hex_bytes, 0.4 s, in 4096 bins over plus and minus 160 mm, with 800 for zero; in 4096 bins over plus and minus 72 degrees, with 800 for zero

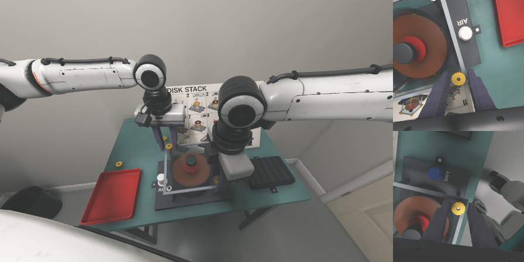R 64 367 169, 0 100 0, 23 0 -97, 35. L -98 371 292, 0 100 0, -100 0 0, 35. Base. Head 15 45. Camera 1366, 0 71 71, 100 0 0

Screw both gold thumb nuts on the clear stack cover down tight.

8017F980480080030AB9D7FE8018068007FF30ABA0800800800800800
